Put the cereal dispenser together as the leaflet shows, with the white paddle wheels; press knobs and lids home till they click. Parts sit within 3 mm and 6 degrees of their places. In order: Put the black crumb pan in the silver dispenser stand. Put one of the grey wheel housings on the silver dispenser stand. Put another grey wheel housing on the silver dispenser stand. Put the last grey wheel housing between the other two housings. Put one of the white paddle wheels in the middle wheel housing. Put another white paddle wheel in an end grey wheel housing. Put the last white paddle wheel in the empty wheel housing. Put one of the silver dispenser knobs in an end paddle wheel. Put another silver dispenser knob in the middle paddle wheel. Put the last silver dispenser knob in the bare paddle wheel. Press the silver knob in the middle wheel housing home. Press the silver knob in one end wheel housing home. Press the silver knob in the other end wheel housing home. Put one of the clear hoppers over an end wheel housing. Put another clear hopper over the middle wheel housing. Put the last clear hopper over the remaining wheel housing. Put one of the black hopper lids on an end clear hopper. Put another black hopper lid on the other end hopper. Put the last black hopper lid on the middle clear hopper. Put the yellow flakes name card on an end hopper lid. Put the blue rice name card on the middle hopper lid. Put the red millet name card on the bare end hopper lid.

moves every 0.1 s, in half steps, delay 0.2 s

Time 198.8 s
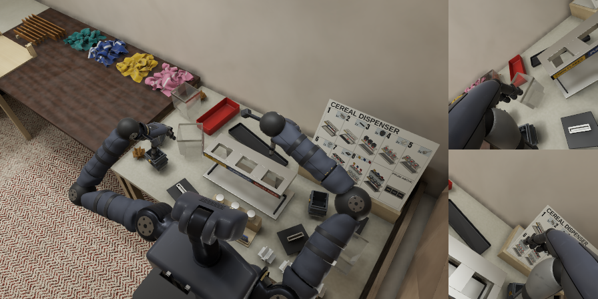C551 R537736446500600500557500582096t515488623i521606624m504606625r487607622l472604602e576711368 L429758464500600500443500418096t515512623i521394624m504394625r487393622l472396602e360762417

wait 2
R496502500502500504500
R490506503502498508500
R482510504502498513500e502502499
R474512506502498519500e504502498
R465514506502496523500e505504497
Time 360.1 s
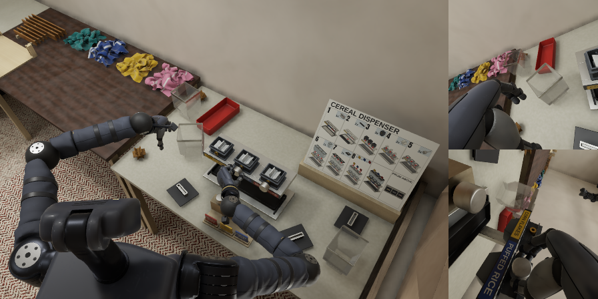C551 R498784449557538573421500561031t515523624i524568625m506570625r490543555l478542550e545759341 L430755473500600501483501401076t515499624i524408626m506407626r490460566l478461559e351703414

R498500498t500488500i500513500m500512500r500498504l500498504
Rt500490500i499510500m500509500r500499503l500499503
Rt500494500m500505500r500498507l501498506
Rr500499504l501499503
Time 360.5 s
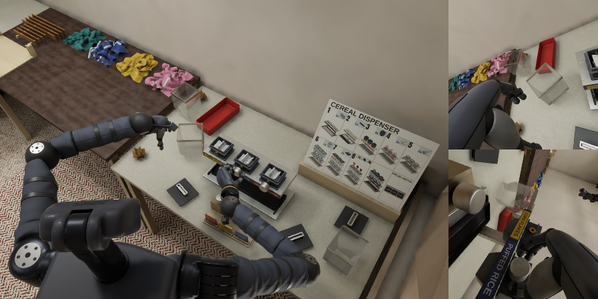C551 R498784448557538573421501561053t515513624i524580625m506581625r490541559l478540553e545759341 L430755473500600501483501401076t515499624i524408626m506407626r490460566l478461559e351703414

hold
Rt500501500r500500502l500500502
R502500500
Rr500500502
Rr500500502l500500502
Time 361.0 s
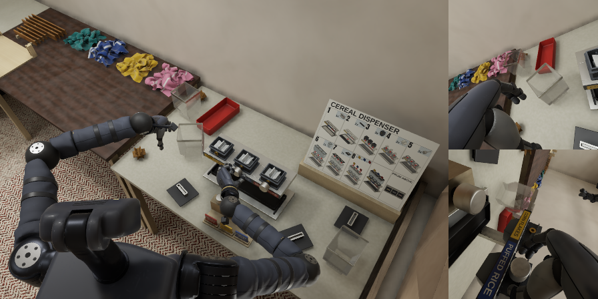C551 R498784448557538573421501561052t515513624i523580625m506580625r490540564l478539558e545759341 L430755473500600501483501401076t515499624i524408626m506407626r490460566l478461559e351703414

Rr500500502
Rl501500501
hold
R494500490t500497500i500503500m500503500
R483500474
R467500457500502500500
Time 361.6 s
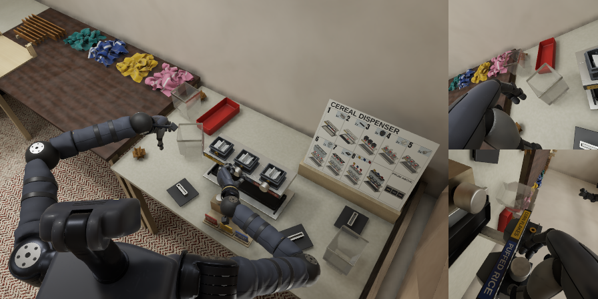C551 R498784448557538573421501561053t515513624i523581625m506581625r490540566l479539559e545759341 L430755473500600501483501401076t515499624i524408626m506407626r490460566l478461559e351703414

R453498443498504504500
R455498445496508512500
R467496461492512520500
R479496478489516524500
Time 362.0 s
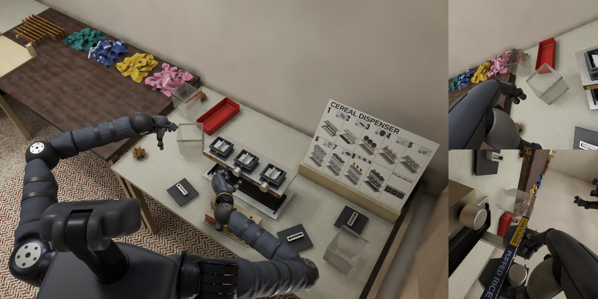C551 R489784437557541571423498564058t515511624i523583625m506583625r490540566l479539559e542763338 L430755473500600501483501401076t515499624i524408626m506407626r490460566l478461559e351703414

R484496488487518528500e484512512
R488496494487518532500
R492494498487518532500
R494494498487518532500
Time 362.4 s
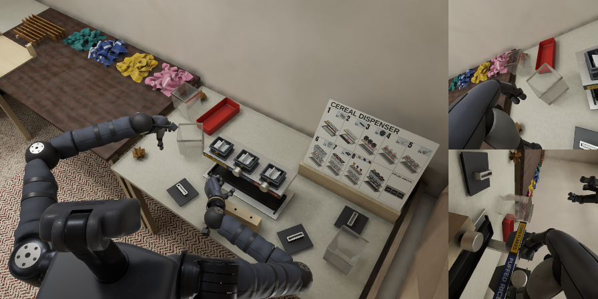C551 R486784433555559559433489573058t515511624i523583625m506583625r490540566l479539559e539766339 L430755473500600501483501401076t515499624i524408626m506407626r490460566l478461559e351703414

R494494500487516532500
R496496502487516532500
R498496504487516532500
R498496504487516532500
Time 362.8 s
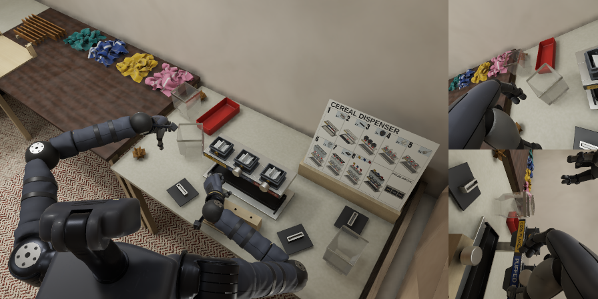C551 R484784433546576546446482582058t515511624i523583625m506583625r490540566l479539559e536769341 L430755473500600501483501401076t515499624i524408626m506407626r490460566l478461559e351703414

R500496502485516532500
R500496502485516532500
R500496502487516532500
R500498504487516532500
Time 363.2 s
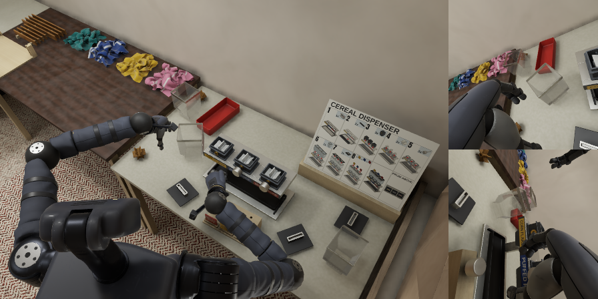C551 R483783433533588535459480589058t515511624i523583625m506583625r490540566l479539559e533770343 L430755473500600501483501401076t515499624i524408626m506407626r490460566l478461559e351703414

R500498504485516532500
R500498502485514534500
R500500502487514534500
R500502502487514532500
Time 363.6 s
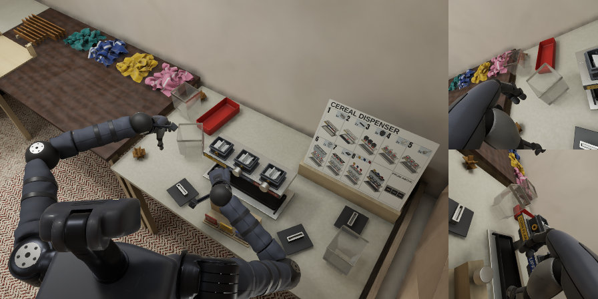C551 R483783433514597522474482595058t515511624i523583625m506583625r490540566l479539559e531771343 L430755473500600501483501401076t515499624i524408626m506407626r490460566l478461559e351703414

R502502502485514532500
R502504502485514534500
R502506504487514534500
R500510502487512532500
